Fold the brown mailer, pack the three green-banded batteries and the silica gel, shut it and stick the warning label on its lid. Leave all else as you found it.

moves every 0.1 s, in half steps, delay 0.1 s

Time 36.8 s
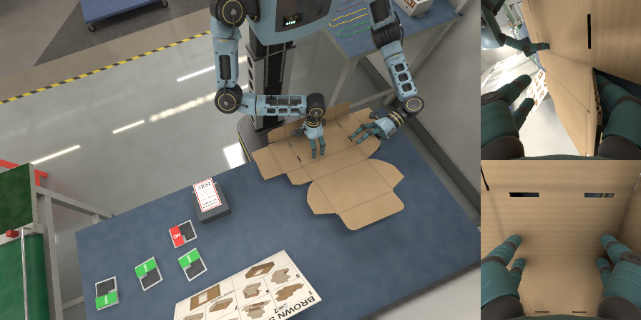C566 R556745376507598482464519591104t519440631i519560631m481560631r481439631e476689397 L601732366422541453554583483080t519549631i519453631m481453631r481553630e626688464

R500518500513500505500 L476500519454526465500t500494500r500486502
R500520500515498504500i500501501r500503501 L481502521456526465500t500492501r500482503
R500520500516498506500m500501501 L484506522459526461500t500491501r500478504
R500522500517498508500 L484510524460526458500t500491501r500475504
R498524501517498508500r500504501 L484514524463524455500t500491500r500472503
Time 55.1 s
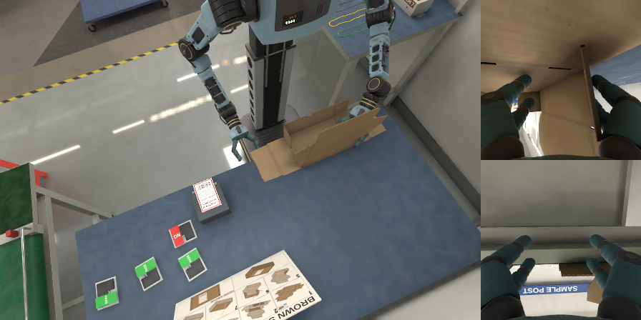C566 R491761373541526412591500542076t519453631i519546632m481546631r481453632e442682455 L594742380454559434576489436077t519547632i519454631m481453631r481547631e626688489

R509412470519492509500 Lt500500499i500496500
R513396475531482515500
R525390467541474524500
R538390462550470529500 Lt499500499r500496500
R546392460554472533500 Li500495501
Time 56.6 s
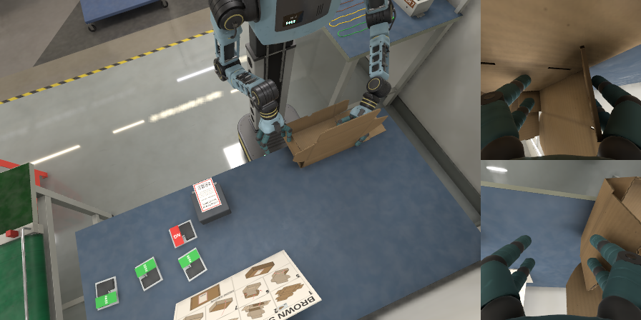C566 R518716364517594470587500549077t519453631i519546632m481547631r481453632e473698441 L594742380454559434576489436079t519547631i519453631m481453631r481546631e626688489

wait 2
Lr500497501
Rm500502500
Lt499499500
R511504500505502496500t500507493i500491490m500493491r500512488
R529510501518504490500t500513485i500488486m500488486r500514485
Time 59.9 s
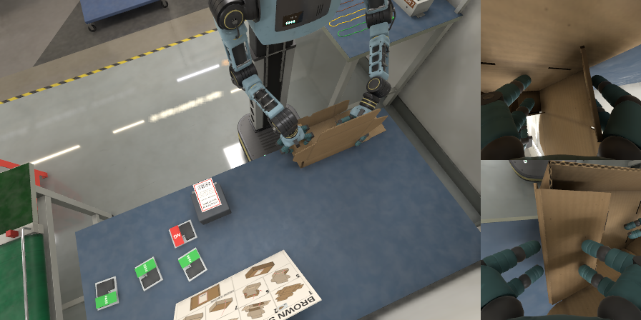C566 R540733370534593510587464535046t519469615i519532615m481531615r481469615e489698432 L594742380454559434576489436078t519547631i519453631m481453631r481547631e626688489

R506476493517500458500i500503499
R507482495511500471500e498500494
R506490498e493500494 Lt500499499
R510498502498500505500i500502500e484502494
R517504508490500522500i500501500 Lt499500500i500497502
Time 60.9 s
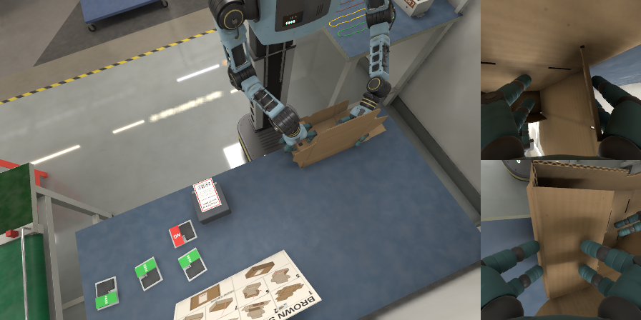C566 R543731371535593510586464535046t519469615i519531615m481531615r481469615e488699430 L594742380453559434576489436078t518547631i519453632m481453631r481547631e626688489

R491536508484500538500t500501499
R489536505486500532500
R489534500490500526500i500501501
R491526500493500518500 Lt501500500i500497500
hold
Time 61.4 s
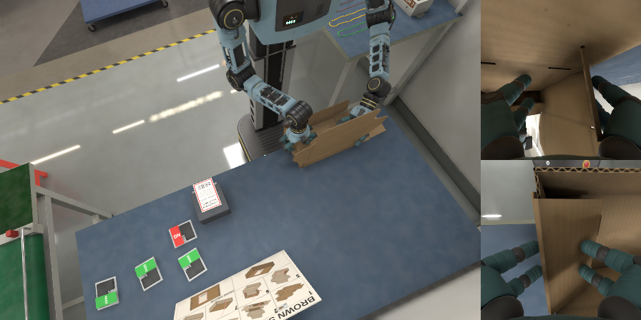C566 R541738372509600500592491538045t519470614i519531614m481531615r481469615e487699429 L594742380453559434576489436078t518547631i519453632m481453631r481547631e626688489

Rt500499501
R495510498
Ri500502502
hold
R494512496t500505496i500501501m500496496r500504496
R494528492500500509500i500500501
R494546485500500515500i500500501 Lt499500501
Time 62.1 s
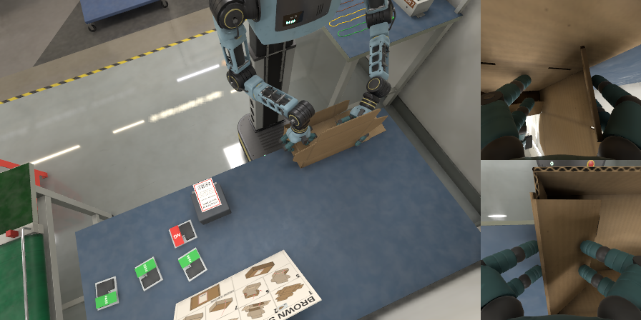C566 R541738372507600499593494537044t519470614i519530614m481530614r481470614e487699428 L594742380454559434576489436078t519547631i519453631m481453631r481547631e626688489

R492558482498500520500t500499500i500501500m500497497r500500501
R488566481493500525500t500503499i500496499m500496499r500504499 Lt499500500r500497501
R485570480491500526500t500504498i500495499m500496499r500506498 Lr500497501
R500506489502500499500 L500506489502500499500i500494500
R499506487i500497501 Li500493500
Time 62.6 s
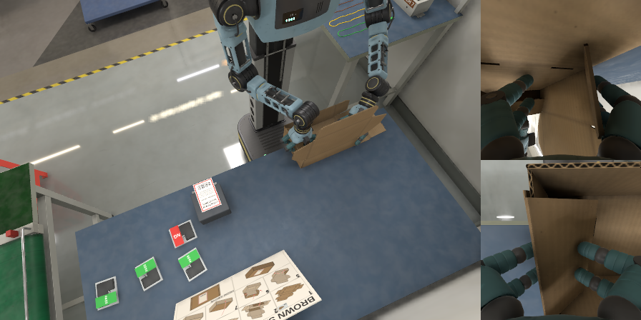C566 R541740372499600498593502538038t519471613i519526610m481524608r481471613e489698425 L593742381454558433577488437075t518547631i519456632m481453631r481549631e625688488

Li500492500
R500508491498500501500 L497504493r500496500
Lt501500500
Lr500495500
Li500497499
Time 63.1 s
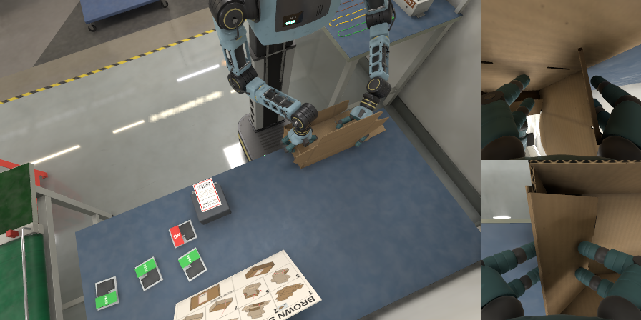C566 R541740371502600500592498538038t519472612i519527611m481526610r481472612e488698426 L594742379454559434577489437080t518547631i519451632m481453631r481547631e626688488

Li500498499
L495512498498500494500
L493518499496502491500i500499500
L494520501496502491500
Li500500501
hold
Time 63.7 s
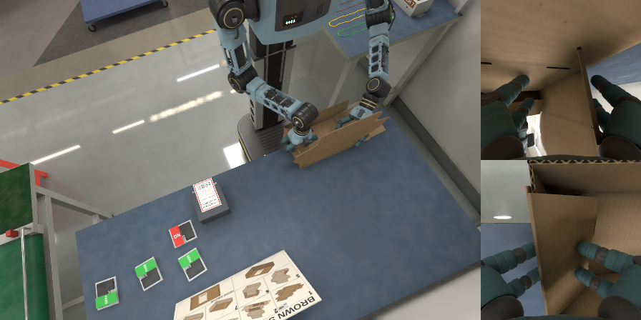C566 R541740371502600500593498538038t519472612i519527611m481526610r481472612e489698426 L593742379454559433576488437080t519547631i519451630m481453631r481547631e626688488

Li500500501
hold
Lt499500500i500500501
hold
Li500501501r500494500
R500506496501500502500
R499504494505500491500
R499502492509498481500 Lr500494501
R496498491515498469500
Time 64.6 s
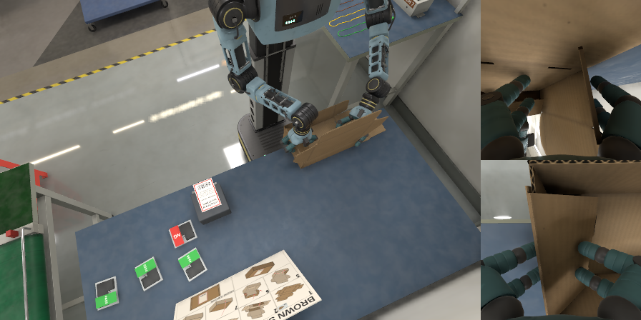C566 R541740371502600500593498538038t519472612i519527611m481526610r481472612e489698426 L593742380454559434576489437079t518547631i519452631m481453631r481548631e626688488

R494492492518498462500t500503499m500495499r500505498 Lt501500500r500493501
R493486490520500456500 Li500501502
R492482491520500452500
R491480493520500452500t500503498i500496497m500496497r500504497 Li500502502
R491480493520500452500i500497498m500497498
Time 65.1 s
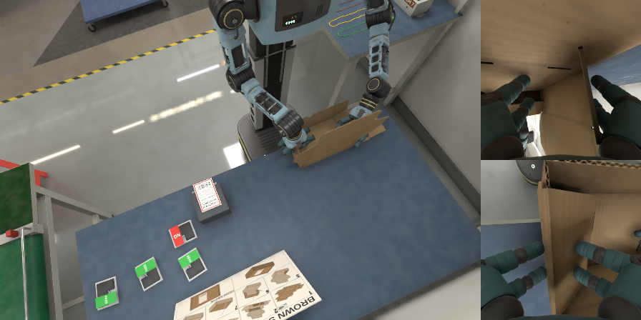C566 R541738371527596512588471537033t519475611i519524611m481523610r481475611e486699428 L593742379454559434576489437079t519547631i519452631m481453631r481547631e626688488

R491482495520500452500i500497497m500497497r500504497e501498508
R493486494520500452500t500504499i500497498m500495498r500506498 Lt500500499i500503501
R494490496520500452500i500497498
R496492495520500452500t500504498r500505498
R497496497519500453500t500503499i500498499r500504498
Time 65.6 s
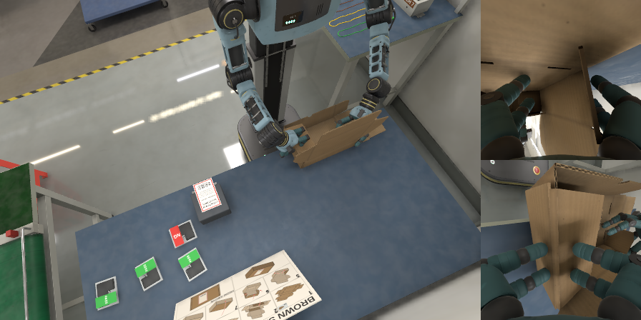C566 R540734370555580524574440531025t519479609i519520608m481519607r481480609e486698429 L593742379454559434576489436079t519547630i519452631m481453631r481547631e626688488

R497502497518502455500t500503499i500498499m500498500r500504498 Lr500493501
R497510497512502468500m500498500e487500490 Lt499500501i500504502
R497518497509500481500t500499502i500500502m500502503r500499502e481500491
R497520497t500498502i500501502m500503503r500497503e481500491
Li500504501
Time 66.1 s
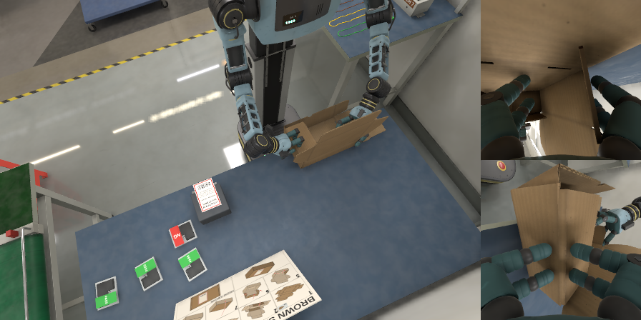C566 R540734370574560531555420523019t519482608i519518607m481518608r481483607e484698428 L593742380454559434576489436079t518547631i519452631m481453631r481547631e626688488

Rr500499501 Li500504501
Ri500499501
hold
R499502498500500500500 L499502498500500500500t501500500i500505501
Rm500498500
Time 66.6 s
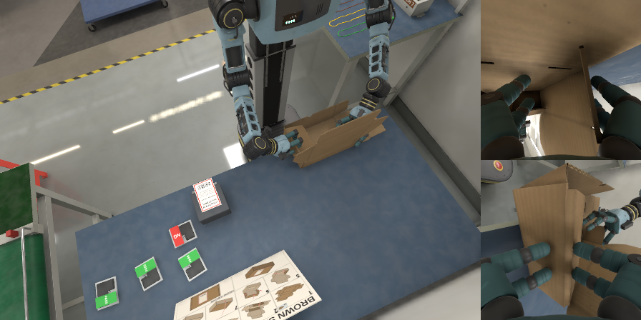C566 R539735370575558531554419523024t519481609i519521610m481521610r481481609e483698427 L593742380454559434576489436079t518547631i519452631m481453631r481547631e626688488

Ri500497500
L499500498
R500502500i500497499m500497499 Lr500494500
Ri500497499 L497502499r500495500
R499508503i500497499 L496508500496500491500i500502500
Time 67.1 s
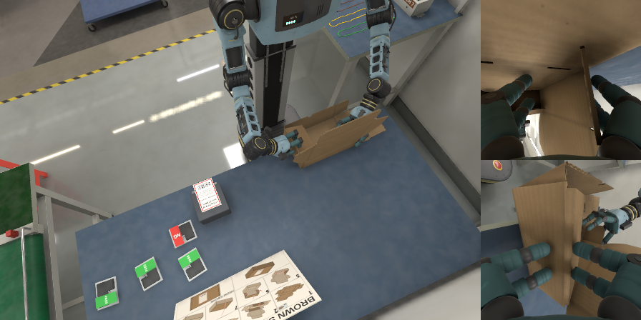C566 R539735370575558531553419523023t519481609i519520610m481520610r481481609e483698427 L593742379453559434577490436076t519547631i519455632m481453631r481545632e626688488

R498512505502500499500 L496514500494502487500r500496500
R498514505 Li500502500r500497500
R499514503 L496516502i500502500
hold
Rm500497499 L498516501497500493500t499499500i500501501
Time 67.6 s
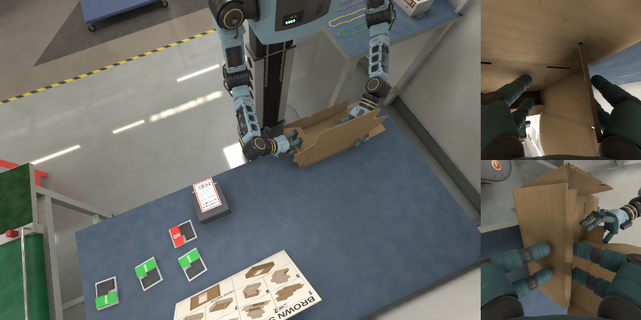C566 R539735370576557532553418522023t519481609i519520609m481520610r481481609e483698427 L593742379454559434576487436077t519547631i519454631m481453631r481546631e626688488

Ri500496499 Lr500496500
Rm500496499 L498516501i500500501
Lr500497500
Rr500499500
R499506503500500504500t500494501i500502500m500502500r500492501 Li500499501
R499494503496500511500t500486507i500510507m500511506r500483507 Lt501501500
R499484503492500521500i500513508m500513508r500487507
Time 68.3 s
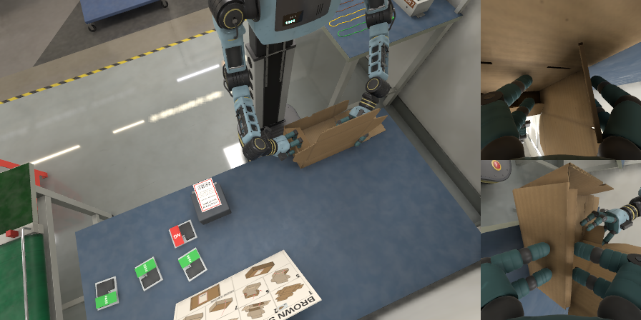C566 R539736370576557532553418522023t519481609i519520609m481520609r481481609e483698427 L593742379454559434576488437075t518546631i519455631m481453631r481546631e626688488

R500478500487500530500t500493504i500513508m500513507r500493505 Li500498502
R501480502486500537500t500498501i500510505m500506503
R503486501484500539500i500503501m500501500
R505492502483500540500i500499498 Li500497501
R507498501481500541500i500497498
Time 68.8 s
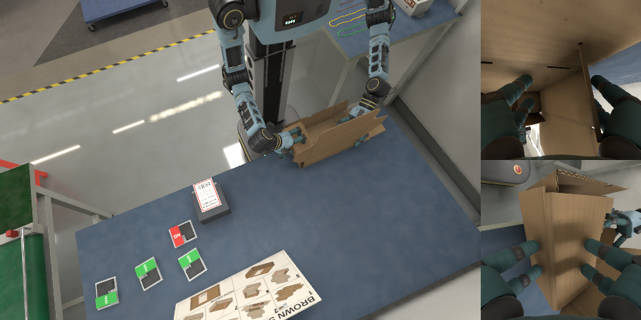C566 R539733371563573527567431528052t519467616i519535618m481534617r481468616e482698428 L593742379454559434576488436076t519547631i519455632m481453631r481546631e626688488

R510502502481500541500i500498498m500499499 Lr500497501
R510506502481500541500e508500494 Li500496501
R511508504483500542500 Li500496500
R510508502483500542500 Lt499500500i500495500r500497500
R508506503483500542500
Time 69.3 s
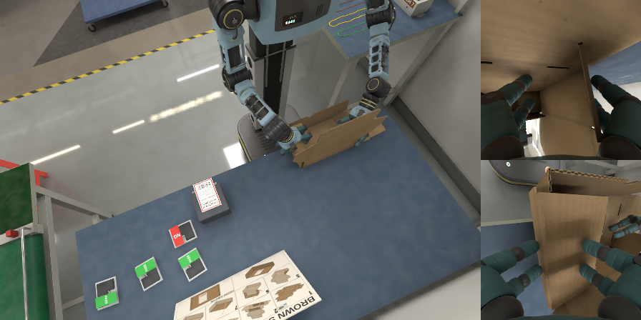C566 R540734371541590517583456535049t519467616i519532616m481532616r481467616e482698427 L593742379454560434576488436077t519547631i519455632m481453631r481547631e626688488

R503510501484500538500
R500514500485500535500
R495520498487500530500 Li500495500r500498500
R491524495488500527500
R486526493491500524500 Lt501500500
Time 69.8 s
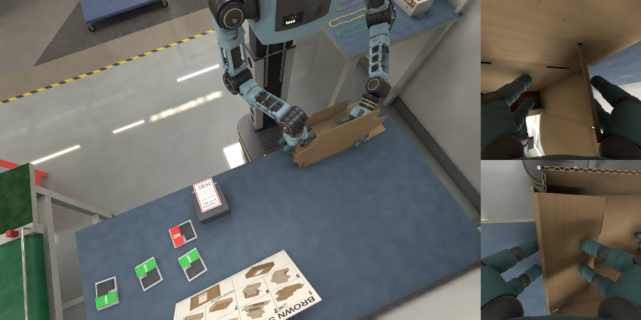C566 R540736371517598507591482538049t519467616i519532616m481532615r481468616e484698424 L593742379454559434576488436077t518547631i519454631m481453631r481546631e626688488

R483526492492500521500
R482524493494500516500 Li500494500
R482520493
R487514495498500505500i500499500
hold
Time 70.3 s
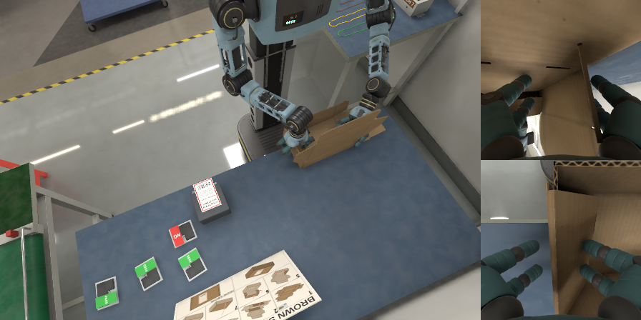C566 R538740370504600502592496538049t519467616i519533616m481532616r481468616e483698423 L593742379454559434576487436077t519547631i519454631m481453631r481547631e626688488

hold
hold
R497502499t500502499r500502499 Li500494500
R501510497497500503500t500505496i500499500r500505496 Lr500499500
R502516495496500506500t500505496i500499500
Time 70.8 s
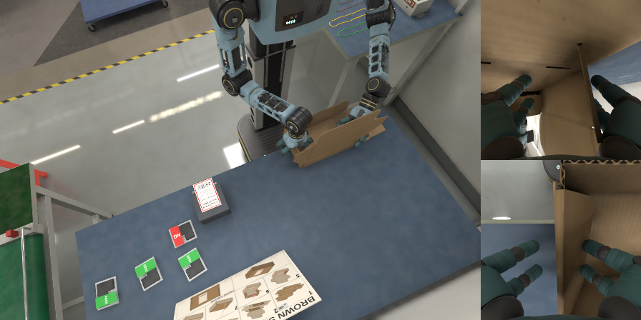C566 R537741370503600502592497538049t519468616i519533616m481532616r481468616e483698423 L593742379454559434576487436077t519547631i519454631m481453631r481547631e626688488

R503520497497500508500t500504496i500501500r500504496
R503518497497500508500t500503497i500501500r500503497 Lt499499500i500493501
R501518497498500510500i500500501
R499516498496500511500t500503498i500500501r500503498 Lt499499499
R497516499t500504499i500499500r500503498
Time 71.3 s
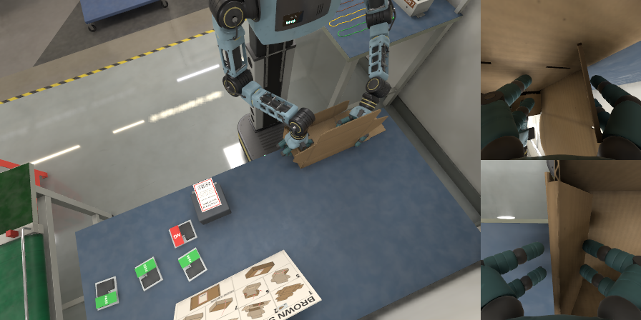C566 R537744369499600500592501539042t519474610i519533616m481532615r481474611e484698422 L593742379455559434576487436077t519547631i519454631m481453631r481547631e626688488

R497516499t500504500i500499500r500503499 Li500492500
R497514499502500499500t500505500r500504500 Lt500501500r500498500
R495514498504500494500t500505500r500505500 Li500492499
R495512498504500489500t500505500r500505500 Lt501501501
R495510498507500486500t500505500r500505500
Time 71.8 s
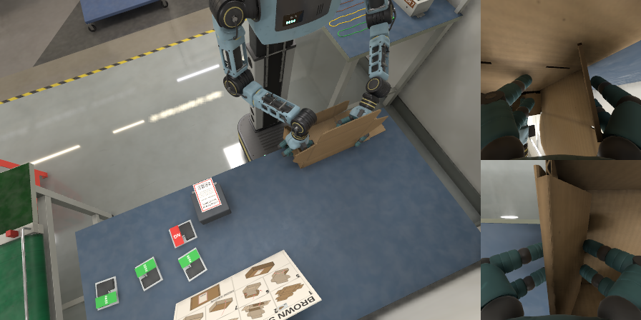C566 R538745369496600499592504539037t519480609i519533616m481532615r481478609e484698421 L593742379454559434576487436077t518546630i519454632m481453631r481547631e626688488

R497510499506500484500t500505500r500505500
R497508499508500483500t500505500r500505500
R497506499508500483500r500505500
R497506499508500483500t500499500r500505500 Li500492500
R497506499507500486500r500505500
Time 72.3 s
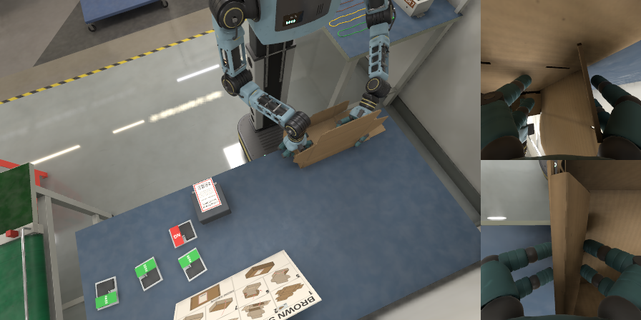C566 R538746369506600502592494539030t519487610i519533616m481532615r481485609e482698423 L593742379455559434576487436078t519547631i519454631m481453631r481547631e626688488

R498506501504500489500t500505496i500489496m500489496r500506495
Rt500511492i500479491m500479491r500512489
Rt500513490i500471485m500472485r500517484 Li500491500
R500500500t500510493i500474487r500516487
R500498500502500499500i500477488m500477487r500514489e509500505
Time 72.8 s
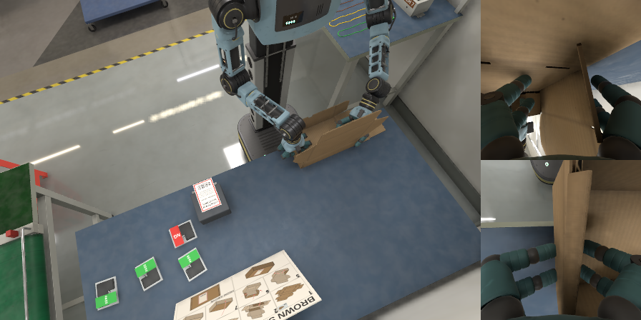C566 R538747369514599506591485539022t519490606i519528615m481528614r481490606e481698424 L593742379455560434576487436078t519547631i519453631m481453631r481547631e626688488

Rm500478488e508500503 Lt500499500
hold
hold
R505500502495500513500t500507496i500483492m500483492r500511493
R508502503489500524500t500502499i500494498m500494498r500504498
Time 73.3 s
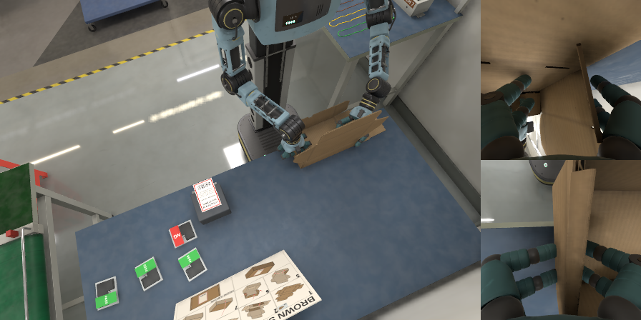C566 R538747369514599507591484538021t519491606i519527615m481527614r481490606e482698424 L593742379455560434576487436077t519547631i519453631m481453631r481547631e626688488

R511504504486500532500t500499500i500502502m500502502r500499500
R511508504485500535500t500498499i500504504m500505504r500498499
R508512503488500532500i500504504m500504504
R505514502489500524500 Lt499500500
R505512502492500517500
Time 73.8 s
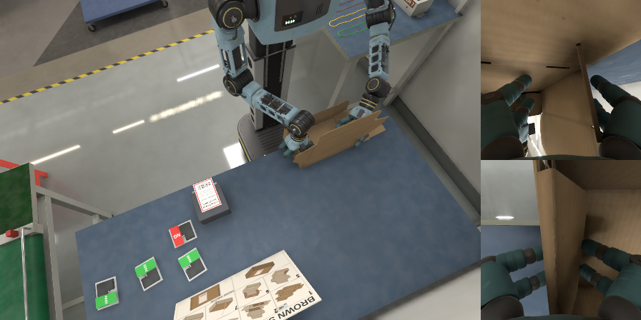C566 R538747369497600499592503539030t519486607i519532618m481532617r481485607e485698422 L593742379455560434576487436077t519546631i519454631m481453631r481547631e626688488

Rr500503499 Li500490499r500497501
Rt500503499 Lt500501500
Rt500500501i500500499m500499499r500500501
Rt500501500i500495498m500495498r500503499
Rt500503499i500492497m500492497r500505498
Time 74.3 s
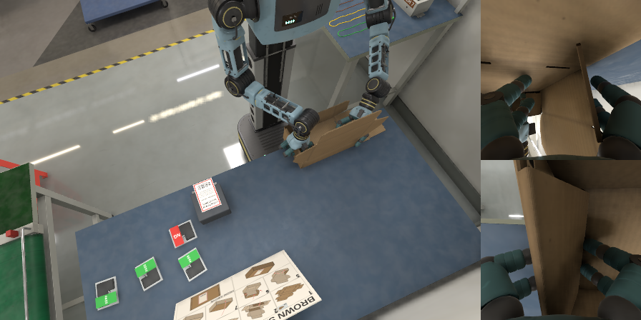C566 R538748369491599496592510539033t519485607i519534619m481533618r481484607e486697421 L593742379455560434576487436077t518547631i519454631m481453631r481548631e626688488

R503506501501500502500t500505497i500489497m500490497r500508495 Li500490499
R500506500503500497500t500509494i500482494m500482494r500514491 Lr500496500
R498504501505500491500t500512492i500476490m500477490r500517487 Lt501500500
R498502501508500483500 Li500490500
R498500501509500481500t500509494r500515490 Li500490500
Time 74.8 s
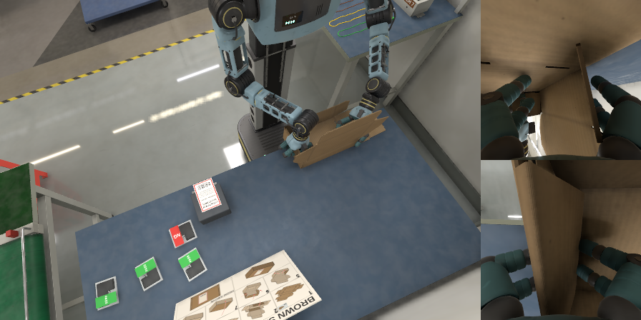C566 R538749369492600497592508539023t519487606i519526617m481526616r481487606e485698422 L593742379455560434576487436078t518547631i519453631m481453631r481547631e626688488

R500500500510500478500i500482491m500482491r500513491
R501498502510500478500r500512492
R503498501508500479500
R503496501507500482500
hold
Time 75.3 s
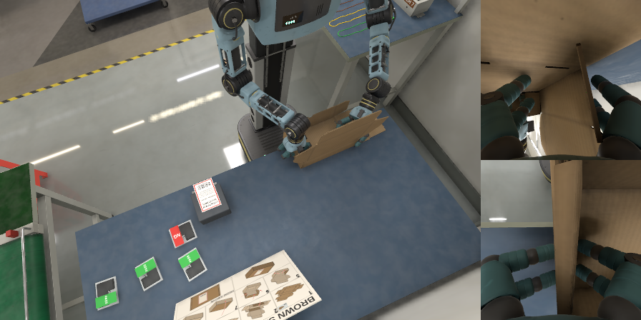C566 R538749369506600504592493538019t519490605i519525617m481525616r481490604e483698423 L593742379455560434576487436078t519547631i519453631m481453631r481546631e626688488

R503498501501500493500 Lt500499500
Lr500498500
Lt500499499
hold
Rr500510494 Lt499500500
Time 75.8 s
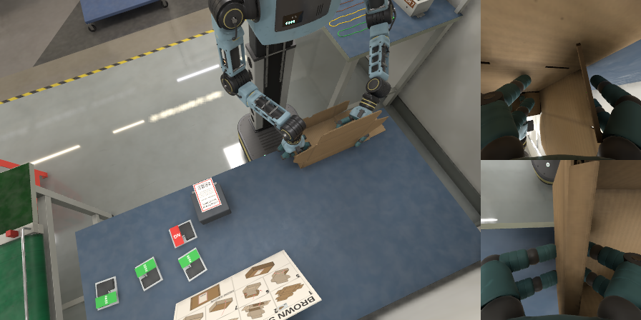C566 R538748369512599506592487538018t519490605i519524617m481524616r481490604e482698424 L593742379455560434576487436077t519546630i519453631m481453631r481547631e626688488

hold
R500498500
R501498502t500504496i500487494m500487493r500508495
R505500502496500511500t500501499i500496498m500495498r500503498
R508502503492500521500t500499500i500502501m500502501r500499500
R509500505489498529500t500499500i500502502m500502502r500499500 Lt500501500
R509500505487498530500
R508502503488498527500r500501499 Lt501501500
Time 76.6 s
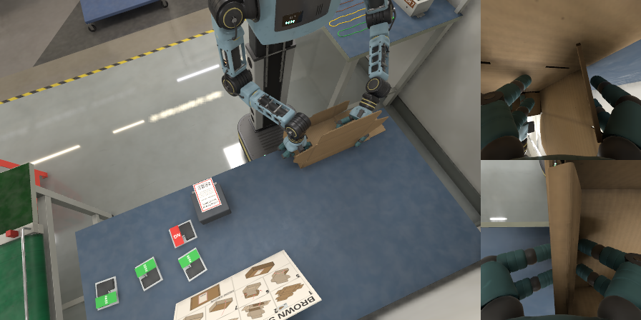C566 R538748369503600502592497539024t519487606i519527618m481527618r481487606e483698423 L593742379455560434576487436078t518547631i519453631m481453631r481547631e626688488

R506506504489500524500
Rr500503498
Rt500503498i500498501r500504497
Rt500504498m500498501r500505497
Rt500505497r500506496 Lt500499500
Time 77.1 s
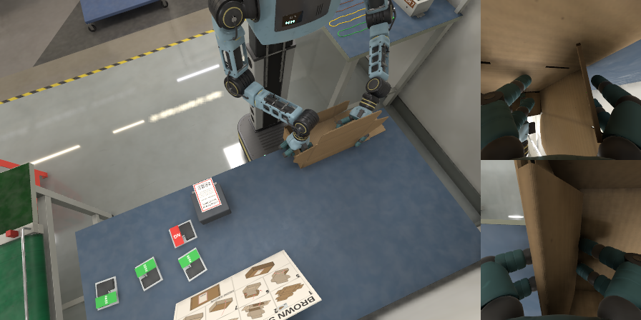C566 R538748369491600496592510539026t519486607i519528620m481528618r481485606e485697421 L593742379455560434576487436078t519547631i519453631m481453631r481547631e626688488

Ri500497500
Rr500507496
Rt500500501i500505500m500504499r500501501
R503504503501500497500t500504499i500495497m500494496r500506498 Lt499500500
R501504502505500491500t500508495i500483492m500483490r500512492
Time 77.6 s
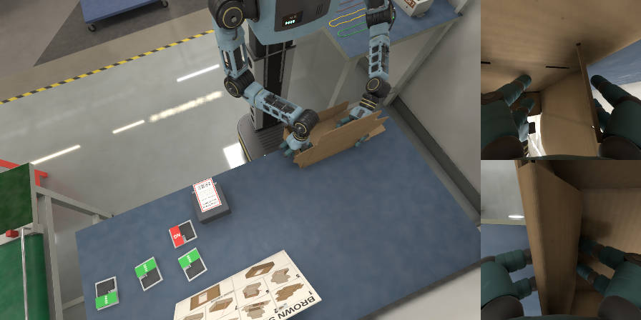C566 R538748369491600496592510539027t519486607i519529620m481529619r481485607e485697421 L593742379455560434576487436077t519547631i519453631m481453631r481547631e626688488

R498504501506500484500t500511492i500476488m500477488r500516488 Li500489500
R500502500509500481500i500481491m500482491
R503498501510500478500t500516493i500485482m500486484r500520489
R505496502509500476500i500489485m500490487e493502514 Li500489499
R508494503507500477500t500512495i500491487r500516492
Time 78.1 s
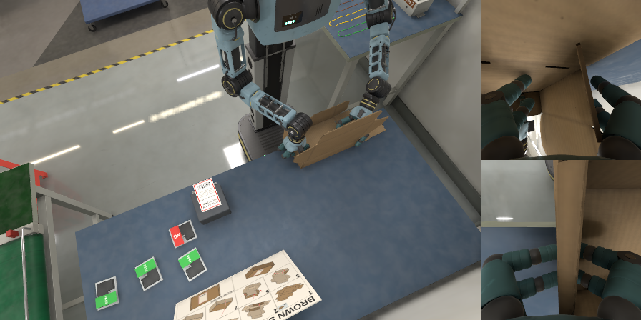C566 R536749369502600502592498538003t519495604i519514612m481514611r481495603e483698422 L593742379454560434576487436077t518547631i519453632m481453631r481547631e626688488

R511494506506500480500t500508497i500489487m500489488r500513494 Lt501500501
Rm500487487r500511494
R513496505i500487487
R513496505501498497500 Lr500496501
hold
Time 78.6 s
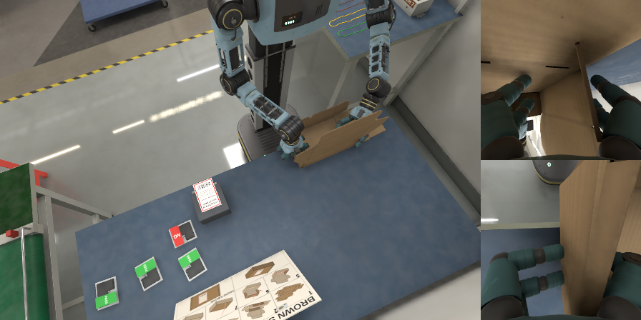C566 R536749369512599505592487538003t519498604i519517611m481517610r481498603e481698424 L593742379454560434576487436078t519547632i519453631m481453631r481547631e626688488

hold
Lt500500499
Lr500496500
hold
R513498505499500503500t500506497i500489489m500489489r500510494
R513506505495500513500t500504499i500494492m500493492r500507497 Lt499500500
R513516505489498524500t500502500i500497494m500496494r500504499
R513522505489498524500t500501501i500499497m500498496r500503500
R513530505i500500498m500499497r500502501
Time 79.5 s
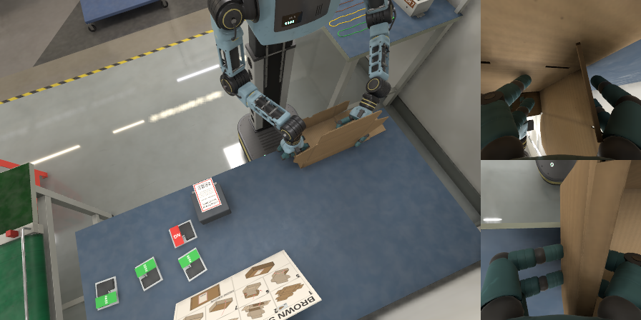C566 R536749368508600504592492538004t519497605i519518609m481518609r481497604e482698424 L593742379455560434576487436078t518547631i519453631m481453631r481547631e626688488

R511534506t500500502i500501500m500500499r500501502
R511534506t500500502i500502501m500501500r500501503 Li500488499
R511528506500500504500m500502501
Ri500502501r500501502 Lt501500500
Rm500501501
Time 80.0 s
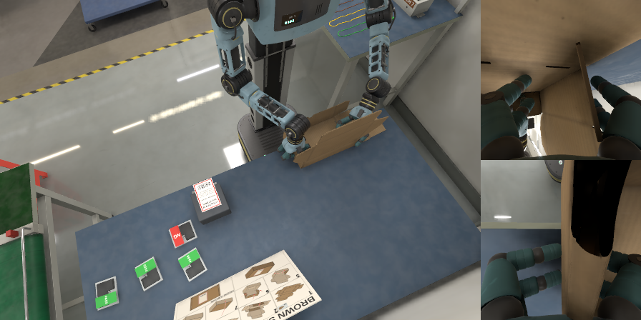C566 R536751368502600500592498539009t519495607i519520609m481520608r481495605e483698423 L593742379455560434576487436077t518547631i519454631m481453631r481547631e626688488

R509526507
Rt500501501 Li500487498r500495500
Rm500501500
hold
hold
Rr500501501
